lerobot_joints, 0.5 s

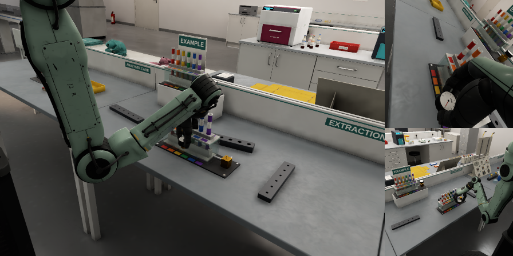R joints 15 1 121 39 -108 -59, 462 32 114, 0 2 -100, 47 88 2, 35, tips 20 30 148, 31 84 150, 8 84 149, -14 51 67. Torso joints 705. Base. Camera -93 -591 587, 61 65 -45, 74 -66 5
{"j1.pos": 14.7, "j2.pos": 0.7, "j3.pos": 121.3, "j4.pos": 38.9, "j5.pos": -107.6, "j6.pos": -59.5, "grip.pos": 31, "thumb_x.pos": 19.7, "thumb_y.pos": 29.5, "thumb_z.pos": 148.2, "index_x.pos": 31.3, "index_y.pos": 84.3, "index_z.pos": 149.7, "middle_x.pos": 8.1, "middle_y.pos": 83.6, "middle_z.pos": 149.4, "ring_x.pos": -13.5, "ring_y.pos": 50.8, "ring_z.pos": 67.3, "t1.pos": 704.9, "forward.pos": 0.0, "left.pos": 0.0, "turn_left.pos": 0.0}

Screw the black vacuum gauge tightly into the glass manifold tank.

{"j1.pos": 23.1, "j2.pos": 15.0, "j3.pos": 106.2, "j4.pos": 40.1, "j5.pos": -111.5, "j6.pos": -66.2, "grip.pos": 18, "thumb_x.pos": 20.6, "thumb_y.pos": 45.3, "thumb_z.pos": 144.6, "index_x.pos": 29.9, "index_y.pos": 75.0, "index_z.pos": 147.8, "middle_x.pos": 8.0, "middle_y.pos": 75.1, "middle_z.pos": 146.4, "ring_x.pos": -13.5, "ring_y.pos": 50.8, "ring_z.pos": 67.2, "t1.pos": 704.9, "forward.pos": 0.0, "left.pos": 0.0, "turn_left.pos": 0.0}
